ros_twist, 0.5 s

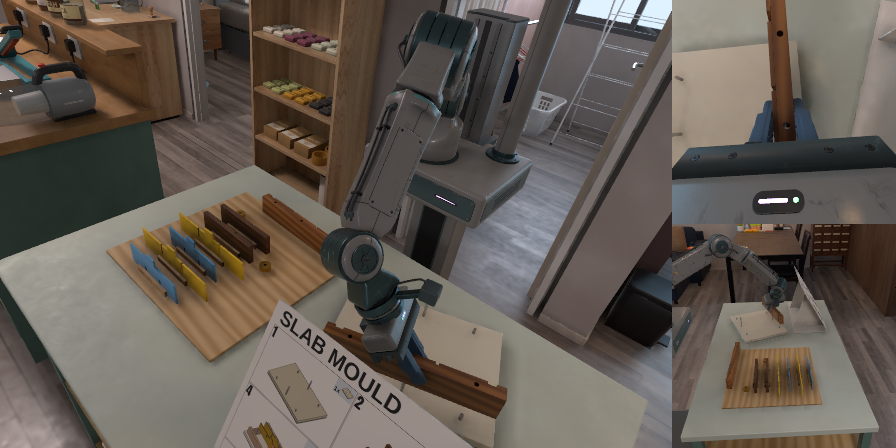R 592 340 902, -21 56 -80, 94 35 0, 22. Base. Camera 1005 471 1454, -63 -50 -59, -67 74 9

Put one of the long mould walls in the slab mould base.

twist: {linear: {x: 0.002, y: -0.002, z: -0.011}, angular: {x: 0.00, y: 0.00, z: 0.00}}
gripper: {position: 0.001}
cmd_vel: {linear: {x: 0.000, y: 0.000}, angular: {z: 0.000}}
